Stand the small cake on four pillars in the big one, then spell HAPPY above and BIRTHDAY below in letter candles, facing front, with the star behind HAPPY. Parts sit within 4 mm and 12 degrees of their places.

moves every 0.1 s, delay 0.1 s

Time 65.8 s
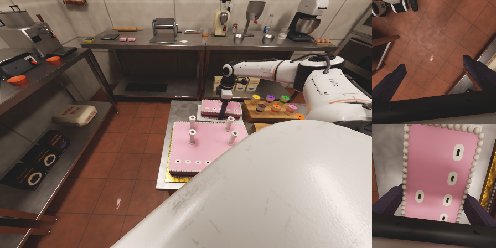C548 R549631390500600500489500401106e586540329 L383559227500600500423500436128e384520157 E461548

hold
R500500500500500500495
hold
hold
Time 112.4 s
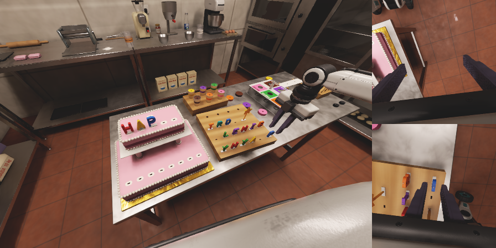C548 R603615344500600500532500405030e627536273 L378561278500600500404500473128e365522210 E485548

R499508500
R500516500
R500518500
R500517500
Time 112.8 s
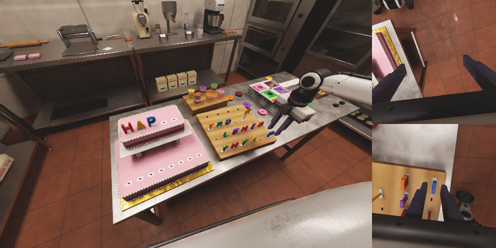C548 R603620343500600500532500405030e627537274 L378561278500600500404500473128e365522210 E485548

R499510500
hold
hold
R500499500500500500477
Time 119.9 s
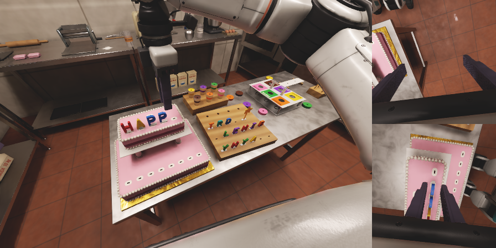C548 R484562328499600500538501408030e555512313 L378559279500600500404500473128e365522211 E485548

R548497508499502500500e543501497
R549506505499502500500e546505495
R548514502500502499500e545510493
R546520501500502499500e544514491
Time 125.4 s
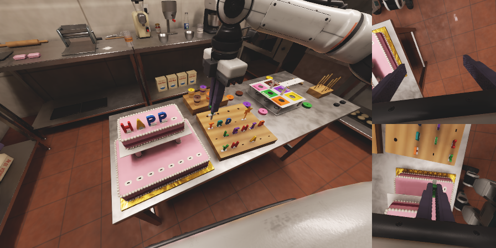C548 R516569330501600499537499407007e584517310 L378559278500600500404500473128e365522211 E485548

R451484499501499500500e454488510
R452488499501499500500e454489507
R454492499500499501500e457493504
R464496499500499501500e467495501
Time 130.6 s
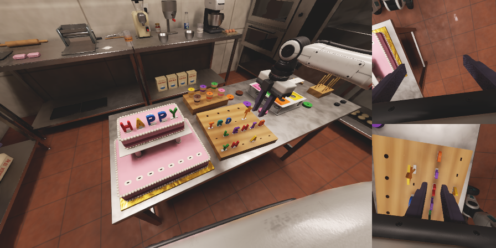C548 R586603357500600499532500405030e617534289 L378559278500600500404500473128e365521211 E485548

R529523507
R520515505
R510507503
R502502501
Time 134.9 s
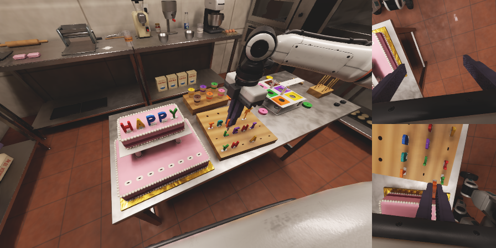C548 R539589330501600500536500407008e607528299 L378559278500600500404500473128e365521211 E485548

R453504478
R453503477500499501500e463496520
R453503477e463496518
R454503477e459496516
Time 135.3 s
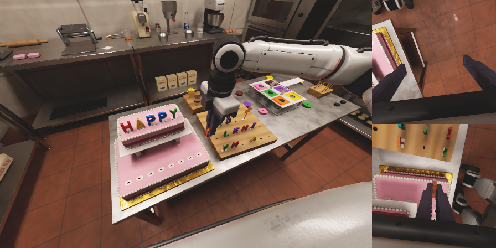C548 R515591318500600500537500407008e587527310 L378559278500600500404500473128e365521211 E485548

R454503477499499500500
R454503478
R453503477
R454503477
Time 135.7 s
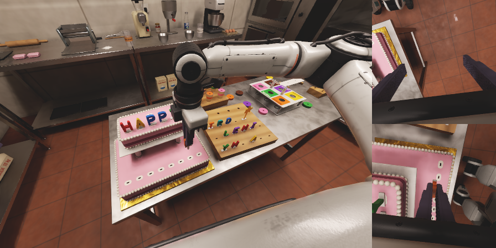C548 R497592309501600500538499407008e572526314 L378559278500600500404500473128e365521211 E485548

R454503477500499501500
R453503477
R453503477e453497495
R454503477
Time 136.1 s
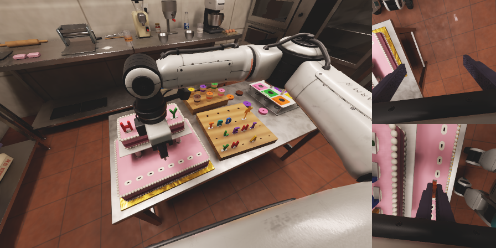C548 R477593299501600500539499408008e549526315 L378559278500600500404500473128e365521211 E485548

R454503477
R455503478500499501500
R459502480
R468502484
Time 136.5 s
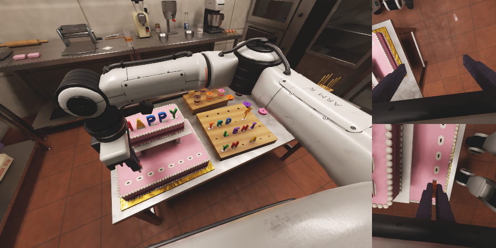C548 R454595287501600499539499408008e524527308 L378559278500600500404500473128e365521211 E485548

R478501489
R489501495
hold
hold
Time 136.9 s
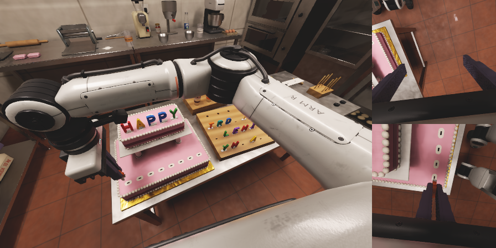C548 R446596283501600500540499408008e518528305 L378559278500600500404500473128e365521211 E485548

hold
R502507500
R503514500
R503516501501500501500
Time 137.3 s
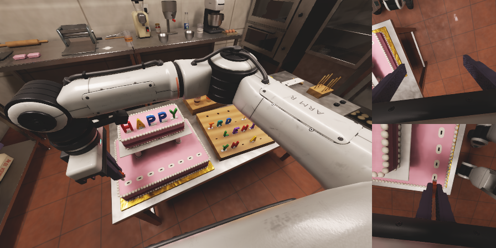C548 R446597283500600500540500408008e518529305 L378559278500600500404500473128e365521211 E485548

R502516501e501503501
R501516500500500500500e499505500
R500515500e497507499
R500515500
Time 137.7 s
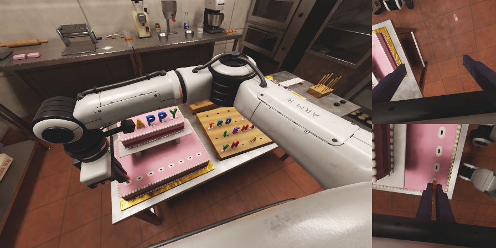C548 R447605284500600500540500408008e519532306 L378559278500600500404500473128e365522211 E485548

R500513499
R500507500
hold
R500500500
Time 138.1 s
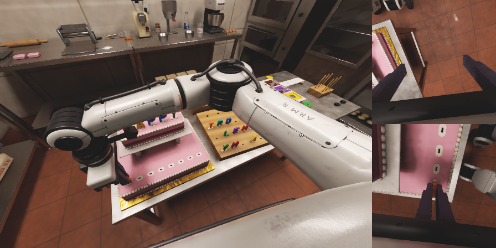C548 R447609283500600500540500408008e519534306 L378559278500600500404500473128e365521211 E485548

hold
R500500500500500500522
hold
hold
hold
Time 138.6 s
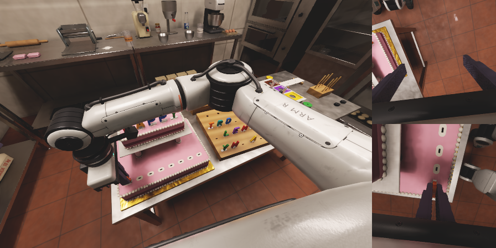C548 R447609284500600500540500408018e519534306 L378559278500600500404500473128e365521211 E485548

hold
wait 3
R501490500
R503479501
R511469505500501499500
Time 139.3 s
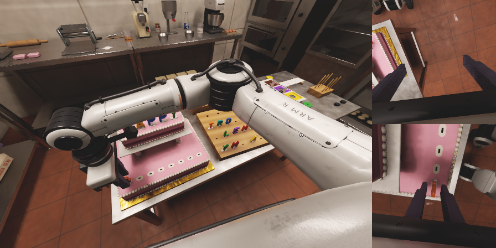C548 R447608283499600500540500408030e519533306 L378559278500600500404500473128e365521211 E485548

R519463509
R531469516500501500500
R540479521500502500500e543488516
R545488523e545492514
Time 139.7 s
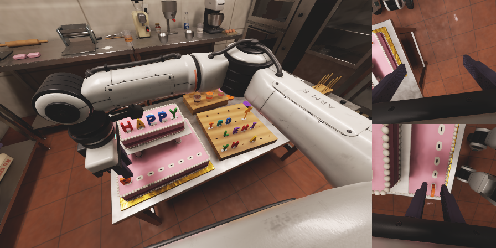C548 R456594288500600501538501408030e528526310 L378559278500600500404500473128e365521211 E485548

R546494523e549498512
R546499524499501499500e550502509
R547502524e550501505
R547503524500501499500
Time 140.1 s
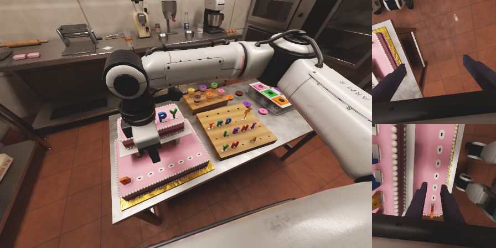C548 R478591300499600500536500407030e555525316 L378559278500600500404500473128e365522211 E485548

R546503523
R546503523
R547504524500501499500
R547504523
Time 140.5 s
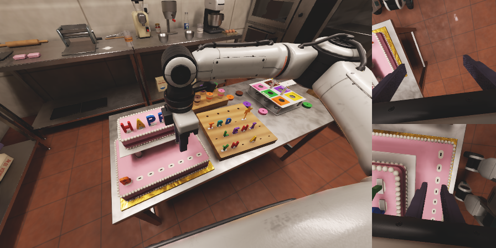C548 R497592309499600500536500407030e572527314 L378559278500600500404500473128e365521211 E485548

R547504522e544502485
R547504522e543500482
R547504522500501500500
R547504522
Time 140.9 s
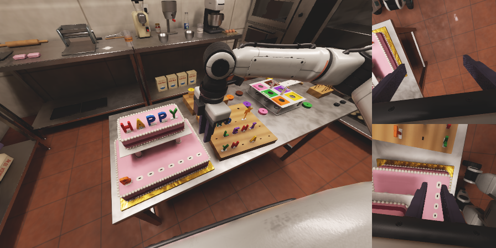C548 R520594320499600500535500406030e597529305 L378559278500600500404500473128e365521211 E485548

R547504522500501499500
R547504522
R547505522
R547507522
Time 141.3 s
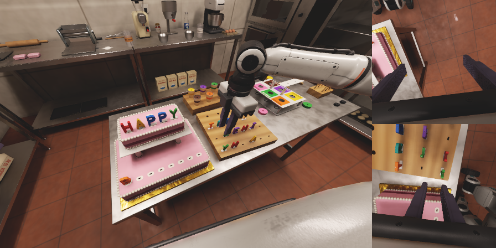C548 R541596330499600499534500406030e610531296 L378559278500600500404500473128e365521211 E485548

R546509523501501499500
R545511524e515500483
R544514524
R542516525
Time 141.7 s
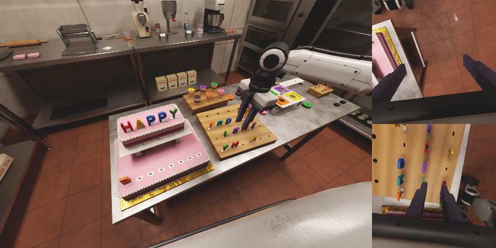C548 R559599339500600500533500406030e616532290 L378559278500600500404500473128e365521211 E485548

R541518526500501500500
R538520526
R534521524
R525518519
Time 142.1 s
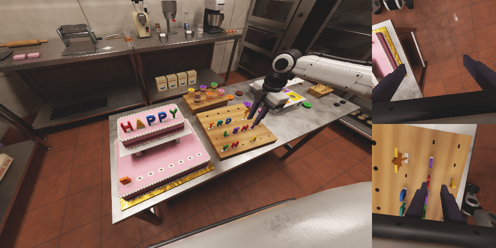C548 R579609351499600499532499405030e618535288 L378559278500600500404500473128e365521211 E485548

R516512513
R507506507
hold
hold
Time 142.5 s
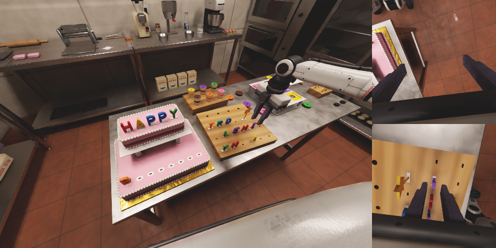C548 R585613356500600499532499405030e617536289 L378559278500600500404500473128e365521211 E485548

hold
hold
hold
R500508500
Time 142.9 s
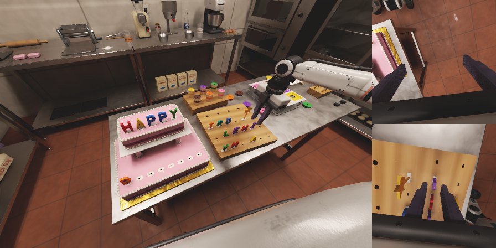C548 R585613356500600500532500405030e617536289 L378559278500600500404500473128e365521211 E485548

R500516500
R500519499
R500516499
R501509499
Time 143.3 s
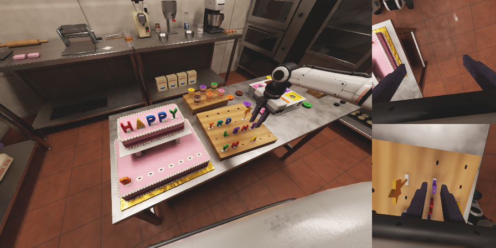C548 R585620356500600500532500405030e616538289 L378559278500600500404500473128e365521211 E485548

R500503500
hold
R500500500500500500477
hold
hold
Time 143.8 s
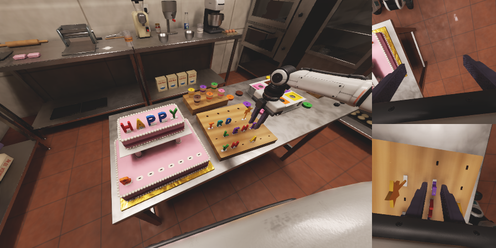C548 R585621356500600500532500405030e616539289 L378559278500600500404500473128e365521211 E485548

hold
hold
hold
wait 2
R500490500
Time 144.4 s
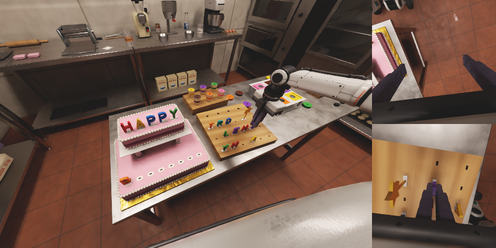C548 R585621356500600500532500405008e616539289 L378559278500600500404500473128e365521211 E485548

R500480500
R499471500e502490499
R496465498e502487499
R488460493
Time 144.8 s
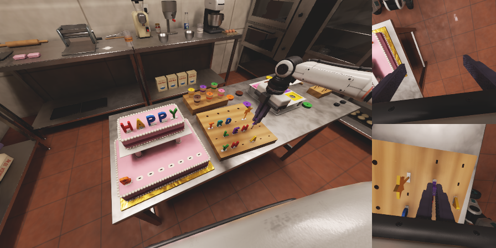C548 R584609356500600500532500405008e617535288 L378559278500600500404500473128e365521211 E485548

R480459488500499500500
R471465483
R464472479499499500500
R459480477499498500500
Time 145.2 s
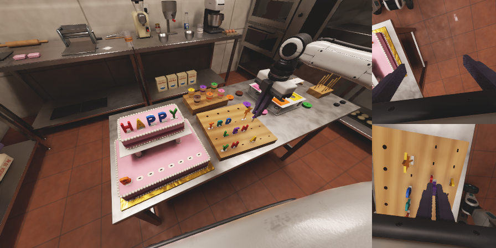C548 R575595350500600500533500406008e618532288 L378559278500600500404500473128e365521211 E485548

R456487476
R454492476e489495512
R454496476500499500500e486492514
R453499475
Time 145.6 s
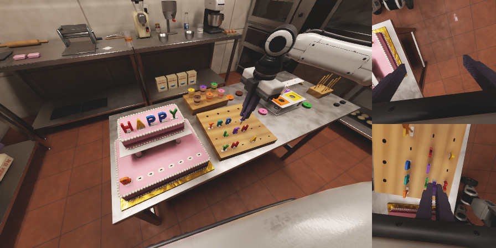C548 R552590338501600501535500406008e613529293 L378559278500600500404500473128e365522211 E485548

R453500476499499501500
R454502476499499501500
R454503476
R453503476
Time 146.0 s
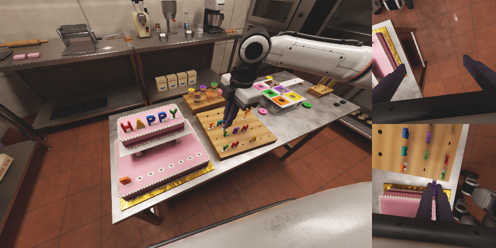C548 R532590327500600500536500407008e602528302 L378559278500600500404500473128e365521211 E485548

R453503477499499501500e467496520
R454504477
R454503477500499500500
R454503476
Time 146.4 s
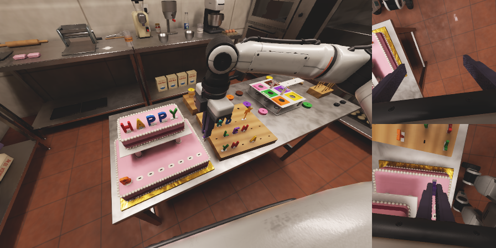C548 R514591318500600500537500407008e591527308 L378559278500600500404500473128e365521211 E485548

R454503476500499501500
R454504476e455497510
R454504477
R454503477
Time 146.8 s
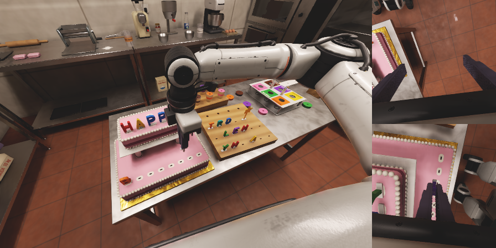C548 R493593307500600500538500408008e570526315 L378559278500600500404500473128e365521211 E485548

R454503476500499501500
R454503476
R454504477
R455504477e454499491
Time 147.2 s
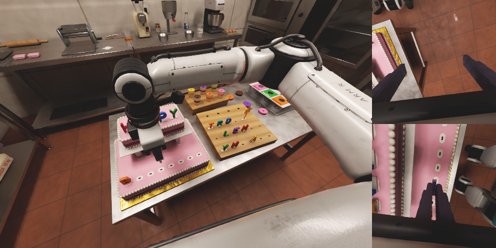C548 R470594295500600500539500408008e543527314 L378559278500600500404500473128e365521211 E485548

R459503479500499500500
R468502484
R479502489500500501500
R490501495
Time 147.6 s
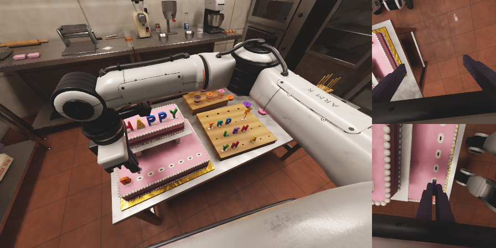C548 R456596288501600500539500408008e528527310 L378559278500600500404500473128e365521211 E485548

R497500498
hold
hold
R502507501
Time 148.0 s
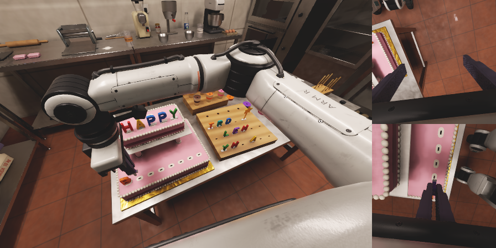C548 R455596287500600500539500408008e527527309 L378559278500600500404500473128e365521211 E485548

R503514501
R502517501500500501500
R501517501
R501516501
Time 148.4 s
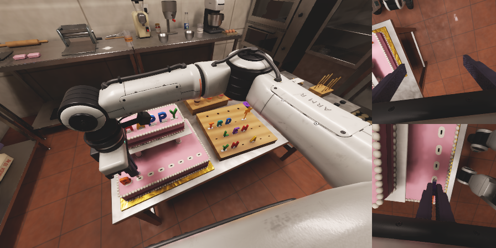C548 R456602287499600500539500408008e528530310 L378559278500600500404500473128e365521211 E485548

R500515500
R501519499
R501522500
R502518500
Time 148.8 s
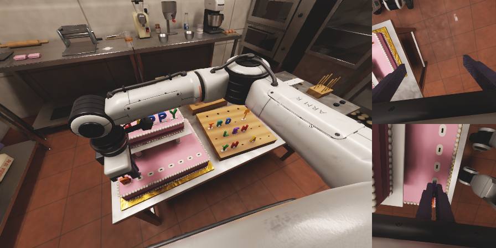C548 R456607288499600500539501408008e528534310 L378559279500600500404500473128e365522211 E485548

hold
R500502500
hold
R500499500500500500522
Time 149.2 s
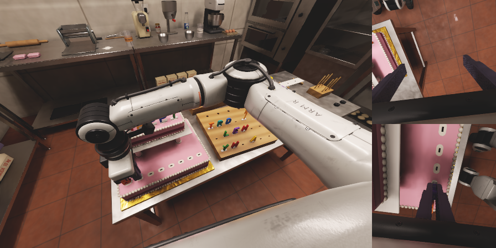C548 R456610287499600500539500408008e528535310 L378559278500600500404500473128e365521211 E485548

hold
hold
hold
hold
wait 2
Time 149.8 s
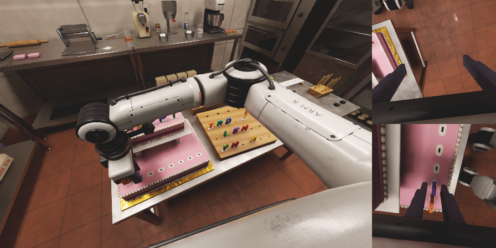C548 R456610287499600500539500408030e528535310 L378559278500600500404500473128e365521211 E485548

hold
R501490500500500499500e499491500 Le500500499
R503479501e500486500
R509469504e509483503
R517463508e520480506
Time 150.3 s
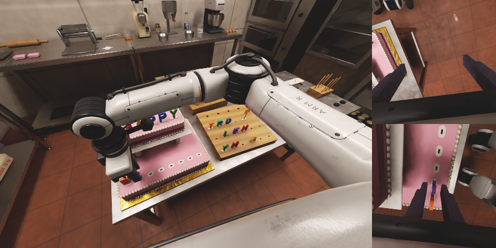C548 R457605288500600500539500408030e528532310 L378559278500600500404500473128e365521211 E485548

R529467513500501500500
R538474517500502499500
R542483520
R544490523500501500500
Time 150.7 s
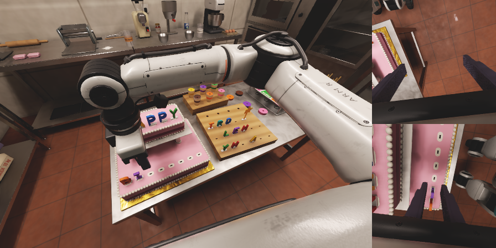C548 R469591293500600500538500407030e541524314 L378559278500600500404500473128e365521211 E485548

R546496524
R546499524499501499500e548501500
R544501525499502499500e546501497
R543502527e545503494
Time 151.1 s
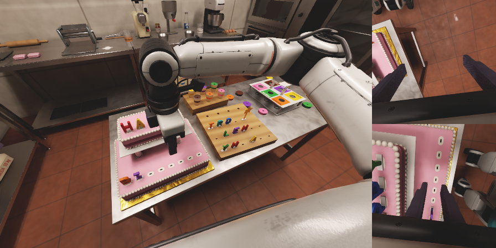C548 R491588305499600500536500407030e568525315 L378559278500600500404500473128e365521211 E485548

R542504529e543503491
R540505530500501499500
R537506533
R535508536501501499500
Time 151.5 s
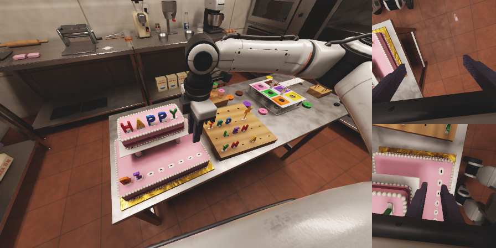C548 R509590318499600499535500406030e586527311 L378559278500600500404500473128e365521211 E485548

R532511539
R529514540500501500500
R527518540500502500500
R527521538
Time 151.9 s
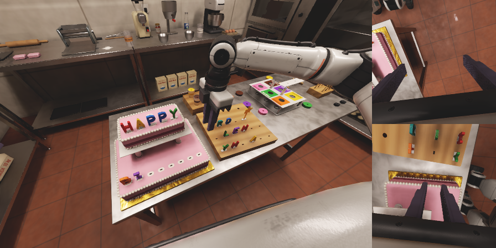C548 R521594333500600499534499406030e592530308 L378559278500600500404500473128e365521211 E485548

R527523537e506507497
R527525535e504506498
R526525533
R525524530
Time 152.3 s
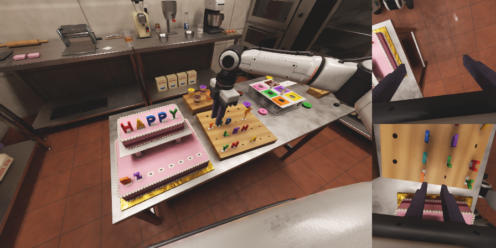C548 R535606351500600499533499405030e595535307 L378559278500600500404500473128e365521211 E485548

R519518523
R513513514
R506506507
hold
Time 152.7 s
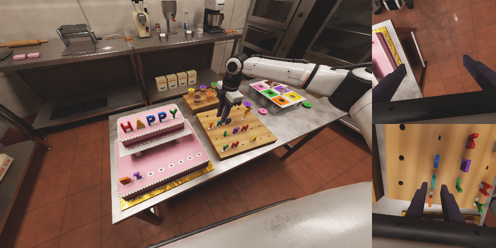C548 R543613360500600499533499405030e595538307 L378559278500600500404500473128e365521211 E485548

hold
hold
hold
hold
R500508500
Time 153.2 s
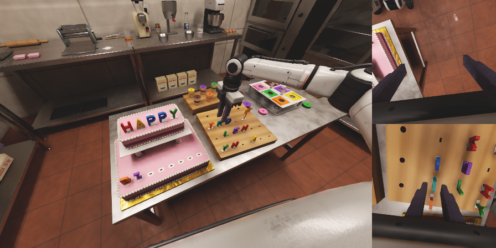C548 R543613360500600500533500405030e595538307 L378559278500600500404500473128e365521211 E485548

R500516500
R500519500
R500516500
R500510500
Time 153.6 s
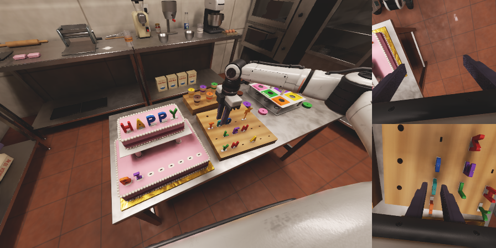C548 R543620360500600499533499405030e594541307 L378559278500600500404500473128e365521211 E485548

hold
hold
R500500500500501500478
hold
